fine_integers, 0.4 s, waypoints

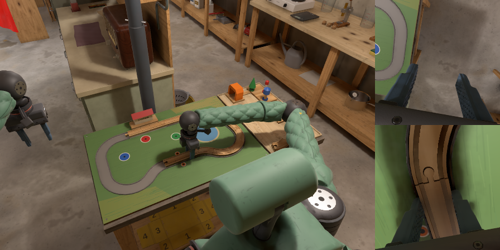R 619 -65 28, 0 0 -100, -100 0 0, 39. L 624 480 363, 0 0 -100, -1 100 0, 54. Base. Camera -121 265 965, 67 -29 -68, -41 -91 -2
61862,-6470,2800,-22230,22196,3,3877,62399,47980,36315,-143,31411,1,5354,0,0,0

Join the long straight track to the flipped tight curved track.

61841,-6483,2626,-22154,22290,5,5377,62401,47977,36326,-157,31405,10,5354,2,2,-2
